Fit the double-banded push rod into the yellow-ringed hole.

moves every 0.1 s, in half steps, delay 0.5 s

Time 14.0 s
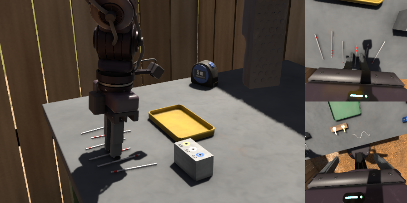C523 R520520289500600500523500403110e506443209 L479594409490599495547500412018e444467382

L498506498
L498498498
hold
hold
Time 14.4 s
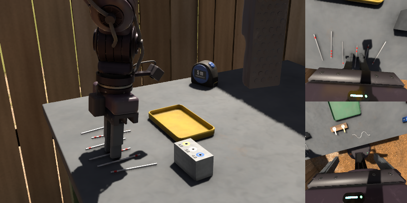C523 R520520289500600500523500403110e506443209 L479595409491599495547500412018e444468382

hold
hold
hold
L500498496500498500482
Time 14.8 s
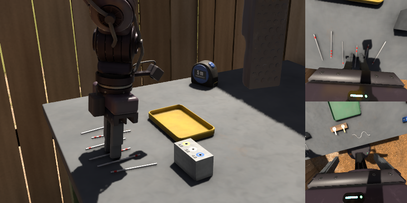C523 R520520289500600500523500403110e506443210 L479595409491599495547500412018e444468382

hold
hold
hold
L498498498
hold
